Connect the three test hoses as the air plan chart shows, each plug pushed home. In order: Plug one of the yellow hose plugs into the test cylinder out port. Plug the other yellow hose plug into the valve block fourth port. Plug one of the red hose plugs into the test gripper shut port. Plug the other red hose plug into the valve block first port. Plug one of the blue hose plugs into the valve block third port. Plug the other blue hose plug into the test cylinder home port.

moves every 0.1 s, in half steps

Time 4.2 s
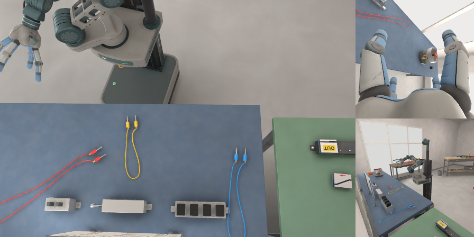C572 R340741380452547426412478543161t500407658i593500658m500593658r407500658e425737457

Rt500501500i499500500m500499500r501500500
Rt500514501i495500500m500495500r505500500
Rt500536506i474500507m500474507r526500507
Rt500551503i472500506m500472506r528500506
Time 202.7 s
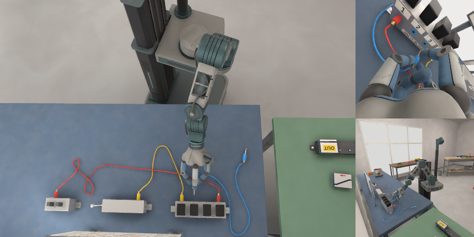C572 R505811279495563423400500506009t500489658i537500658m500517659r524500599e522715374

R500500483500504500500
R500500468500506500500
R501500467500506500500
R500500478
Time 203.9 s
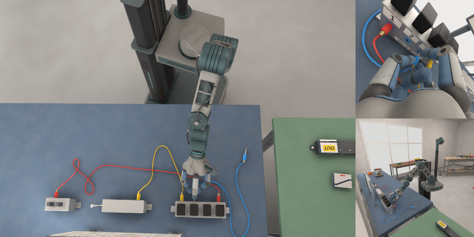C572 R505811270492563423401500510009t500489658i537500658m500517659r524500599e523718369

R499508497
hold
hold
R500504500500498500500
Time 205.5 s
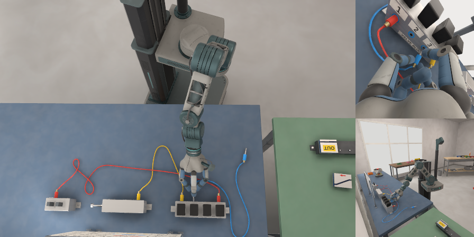C572 R504814273499562422400500502012t500487658i537500658m500517659r524500599e518718368

Rt500501499
Rt500503500
Rt500502500
Rt500503500
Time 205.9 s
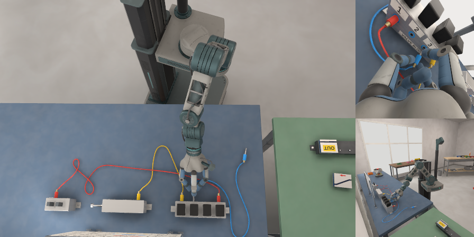C572 R504814273499562422400500502011t500488658i537500658m500518659r524500599e518718368

Rt500503499m500499500
Rt500504498
hold
Rt500503497
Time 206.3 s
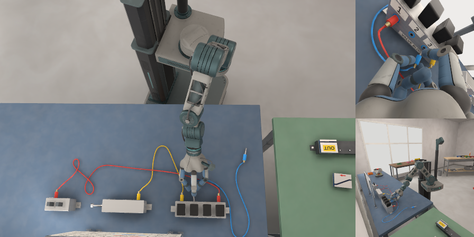C572 R504814273499562422400500502011t500490657i537500658m500519660r524500599e518718368

Rt500501498m500498499
hold
hold
R501496498
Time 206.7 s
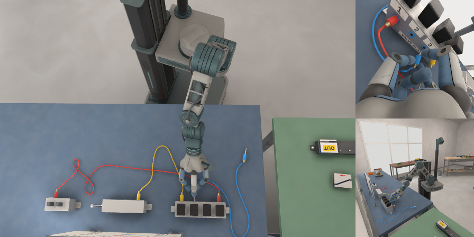C572 R504814273499562422400500502011t500489656i537500658m500519660r524500599e518718368

R501494496
R501494491
R498496489
R498498492
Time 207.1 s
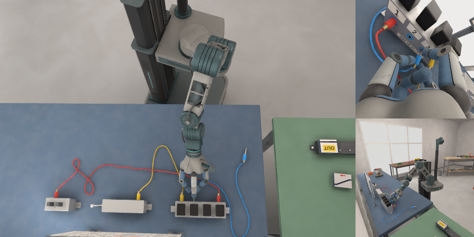C572 R504813271499562422400500502011t500489656i537500658m500519660r524500599e518718368

hold
hold
hold
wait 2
R502500501
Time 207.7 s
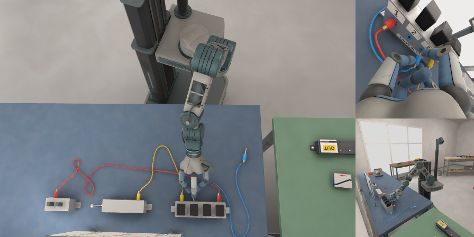C572 R504812271499562422400500502011t500489656i537500658m500519660r524500599e518718368

hold
hold
hold
Rt500489500i490500500m500506498
Rt500484499m500511499
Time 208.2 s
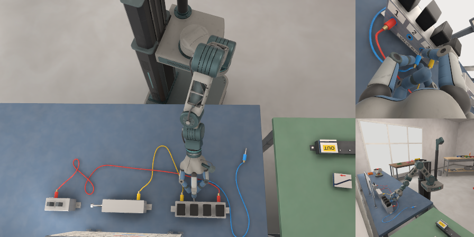C572 R504813271499562422400500502014t500487656i535500658m500520660r524500599e518718368

Rt500487500m500510499
Rt500498501m500499499
Rt500504502m500493499
Rt500505501
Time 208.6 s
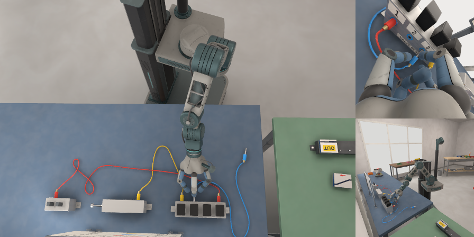C572 R504813271499562422400500502028t500477657i527500658m500525658r524500599e518718368

hold
Rt500501500
hold
Rm500499500
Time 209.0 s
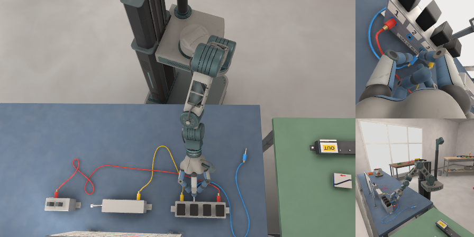C572 R504813271499562422400500502022t500480657i527500658m500521658r524500599e518718368

hold
hold
R500504510
R499506516
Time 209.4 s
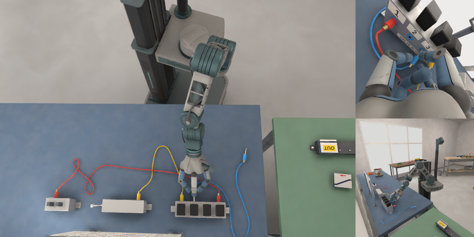C572 R504813272499562422400500502021t500480657i527500658m500520658r524500599e518718368

R499504512
hold
hold
hold
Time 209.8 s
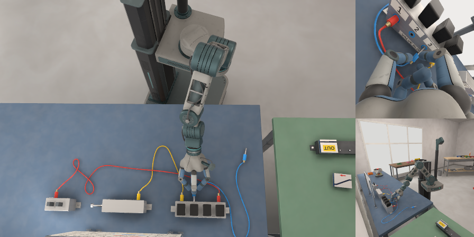C572 R504813274499562422400500502021t500480657i527500658m500520658r524500599e518718369

hold
hold
Ri512500500
hold
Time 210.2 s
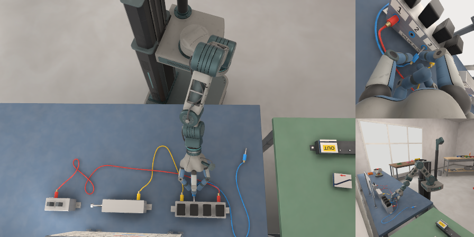C572 R504813274499562422400500502021t500480657i529500658m500520658r524500599e518718369

hold
hold
hold
hold
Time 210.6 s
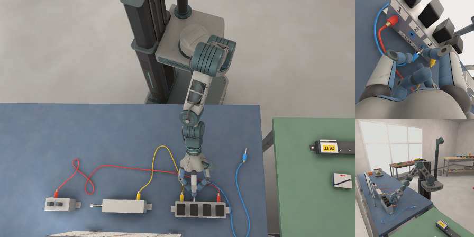C572 R504813274499562422400500502021t500480657i538500658m500520658r524500599e518718369

hold
hold
hold
hold
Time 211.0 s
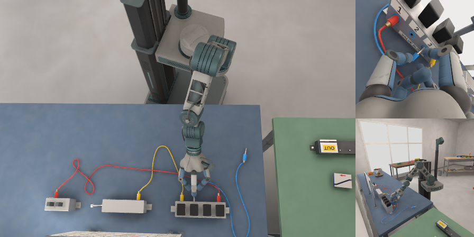C572 R504813274499562422400500502021t500480657i539500658m500520658r524500599e518718369

hold
hold
hold
hold
